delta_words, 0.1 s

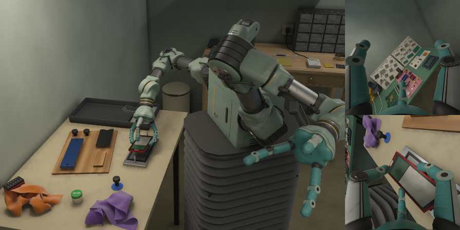R -149 840 1260, -15 70 -70, 17 72 68, 71, tips 0 -40 146, 40 20 147, -40 20 146. L 210 434 533, -69 7 -72, -71 13 69, 142, tips 0 82 147, 71 -41 147, -71 -41 147. Base. Camera 915, -1 49 87, 100 2 0

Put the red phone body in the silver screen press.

R right 1 down 9 tipaway 0 close 15t500500500i492498499m508498499 L right 0 tipaway 0 B500500500
